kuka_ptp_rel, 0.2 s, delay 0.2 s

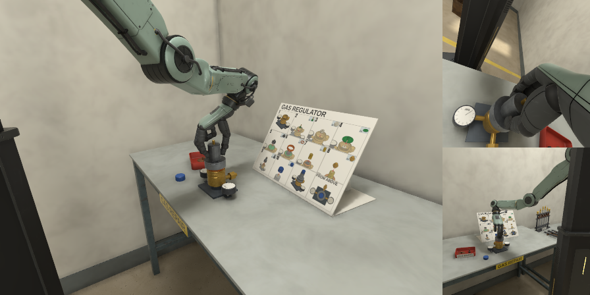R joints -55 37 47 27 -110 -132, 316 460 946, 0 0 -100, -99 -17 0, 35, tips 19 28 149, 31 82 150, 8 81 150, -13 51 68. Torso joints 833. Base. Camera 365 -385 1235, -3 95 -31, 100 1 -6

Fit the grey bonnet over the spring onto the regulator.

PTP_REL {A1 -0.05, A2 0.78, A3 -2.60, A4 -0.31, A5 1.44, A6 -1.19}
GRIP(20.0)
